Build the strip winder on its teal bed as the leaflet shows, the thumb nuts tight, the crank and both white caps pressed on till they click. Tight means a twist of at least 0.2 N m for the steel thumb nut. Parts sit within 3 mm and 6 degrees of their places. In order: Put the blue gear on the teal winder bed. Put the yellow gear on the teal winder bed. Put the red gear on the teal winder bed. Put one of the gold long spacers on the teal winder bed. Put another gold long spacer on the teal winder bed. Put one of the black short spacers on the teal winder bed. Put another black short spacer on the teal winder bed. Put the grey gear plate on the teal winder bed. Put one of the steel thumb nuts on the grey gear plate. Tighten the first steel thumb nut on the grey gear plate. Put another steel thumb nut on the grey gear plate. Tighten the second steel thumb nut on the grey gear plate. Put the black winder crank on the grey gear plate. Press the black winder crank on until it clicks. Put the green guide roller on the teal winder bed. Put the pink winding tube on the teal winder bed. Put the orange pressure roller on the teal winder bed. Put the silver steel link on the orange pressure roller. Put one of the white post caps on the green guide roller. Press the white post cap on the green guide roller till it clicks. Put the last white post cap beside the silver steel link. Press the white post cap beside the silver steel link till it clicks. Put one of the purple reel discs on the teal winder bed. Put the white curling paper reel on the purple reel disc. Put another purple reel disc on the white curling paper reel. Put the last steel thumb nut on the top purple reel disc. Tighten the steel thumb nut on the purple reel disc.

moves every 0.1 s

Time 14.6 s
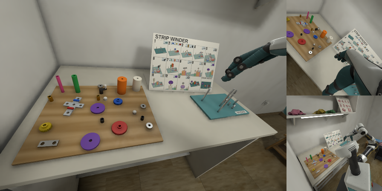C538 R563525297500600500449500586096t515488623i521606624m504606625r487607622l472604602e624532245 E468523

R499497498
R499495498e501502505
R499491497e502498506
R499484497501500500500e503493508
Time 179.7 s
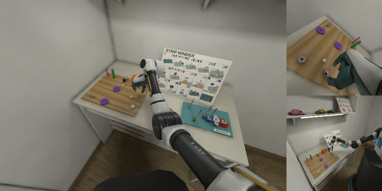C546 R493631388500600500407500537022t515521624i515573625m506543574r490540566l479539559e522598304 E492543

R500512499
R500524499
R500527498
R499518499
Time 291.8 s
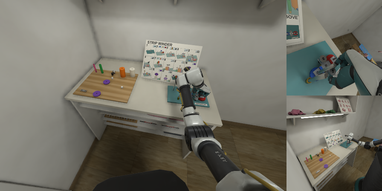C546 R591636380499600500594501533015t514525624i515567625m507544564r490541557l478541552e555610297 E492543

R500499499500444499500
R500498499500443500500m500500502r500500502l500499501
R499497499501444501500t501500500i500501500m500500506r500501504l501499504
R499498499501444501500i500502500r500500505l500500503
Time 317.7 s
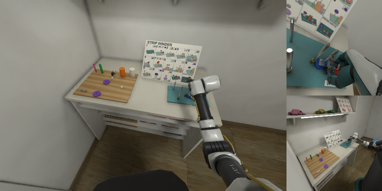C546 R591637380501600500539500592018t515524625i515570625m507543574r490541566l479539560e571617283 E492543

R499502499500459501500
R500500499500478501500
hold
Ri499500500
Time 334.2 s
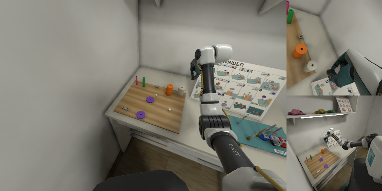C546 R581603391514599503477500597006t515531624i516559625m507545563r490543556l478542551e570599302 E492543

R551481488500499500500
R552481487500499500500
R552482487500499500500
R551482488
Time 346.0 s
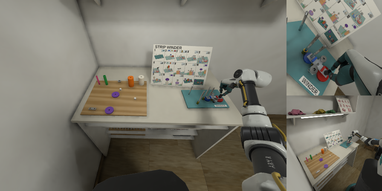C546 R632630382514599503478500598005t515532624i516560626m506543572r490540563l478540556e597593286 E492543

Rm500500502r500500502l501499503
Rr500500502
hold
R499500498r500501501l500500501
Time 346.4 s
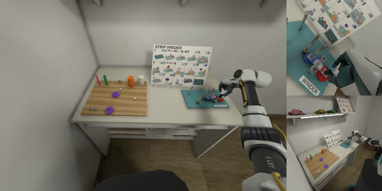C546 R632630381514599503478500598013t515527624i515567626m507543575r490540565l479539559e597593286 E492543

R499505498
R499510498
R498512499
R498508499
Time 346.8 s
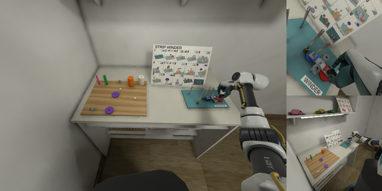C546 R632635381514599503478500598014t515527624i515567626m507543575r490540566l479539560e596594286 E492543

hold
hold
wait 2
Rt500505500i500494500
hold
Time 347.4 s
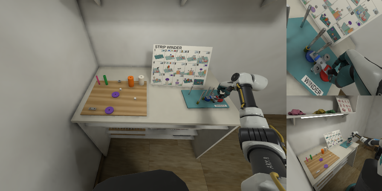C546 R632636381514599503478500598010t515529624i515564626m507543574r490540566l479539560e596595286 E492543

Ri500494500
Rt500504500i501494500
Rt500499500i501494500
Rt500503499i501495498l500500499
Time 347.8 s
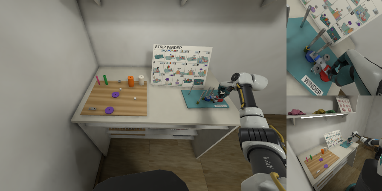C546 R632635382514599503478500598007t515530625i516560627m507543574r490540566l479539560e596595286 E492543

Rt501509497i501491496m500500497r500500498l500500498
Rt501515495i502487494r500500497l501500497
Ri502487495m500500497
R499496498m500500497r499500497l501501497
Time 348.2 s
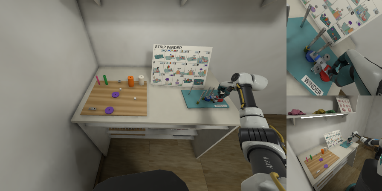C546 R632636381514599503478500598004t515532624i516559625m507544571r491540563l479539557e596595286 E492543

R499495498t502513496m500500497r499500497
R499494499m500500497l500500498
R499493499m500500497r500501497l500500498
hold
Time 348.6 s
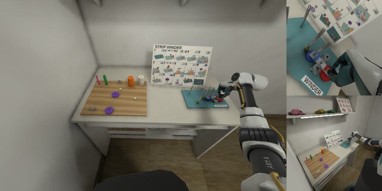C546 R632635381514599503478500598005t515532624i516559625m507544568r490541559l479540554e595595286 E492543

Rm500500497r500501497l500501498
hold
R499494498m500500497r500501498l500501498
Rt501510497i502490497
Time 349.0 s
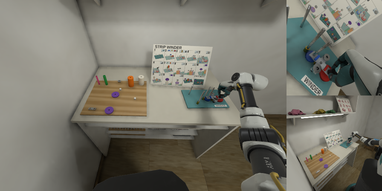C546 R631635381514599503478500598005t516532624i516559625m507544565r490542557l478541552e595595286 E492543

Rt500503499i500497499m500500501r500500501l501500500
Rt500499500i500501500l500499501
Rt499497500i499503500
Rt500495500i500505500
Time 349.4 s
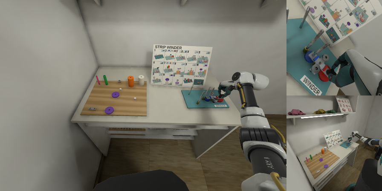C546 R632634382514599503478500598009t515530624i515562625m507544566r490541558l478540553e596594286 E492543

Rt500491500i500510500m500499503r500499503l500500502
Rt500494500m500500505r500499504
Rr500500504l501499505
Rm499500505r500500504
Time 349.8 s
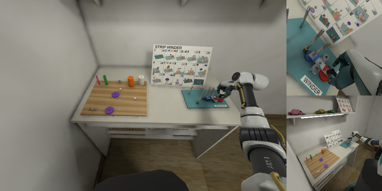C546 R632635381514599503478500598020t515523624i515571625m507544571r490541562l478539556e596594286 E492543

Rl501499504
Rr500500502
Rr500500502
R499495498m500501501
R499482498
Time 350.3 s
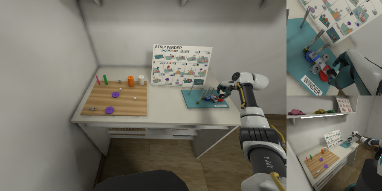C546 R632634381514599503478500598020t515523624i516572626m506543573r490541566l479539559e596594286 E492543

R499467499
R499459499
R498459499
R496459499
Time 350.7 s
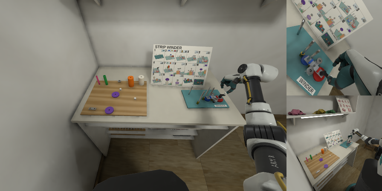C546 R632620382514599503478500598020t515523624i516572626m506544574r490541566l479539559e598590287 E492543

R491460500500500501500
R479465502500499502500
R466472505500499503500
R455485508501499503500
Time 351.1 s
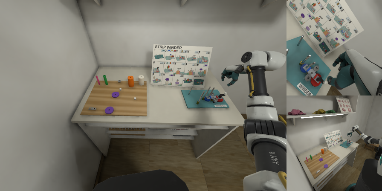C546 R624606383511599503477499597020t515523624i516572626m506544574r490541566l479539559e596588290 E492543

R450495509501499504500
R446501509500499504500
R447502509500499504500
R447502509501499504500
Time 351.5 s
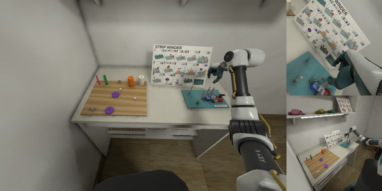C546 R603606387506600504476497597020t515523624i516572626m506544574r490541566l479539559e588594294 E492543

R447502509501499504500
R447501509500499504500
R446501510500499504500
R447501510501499504500
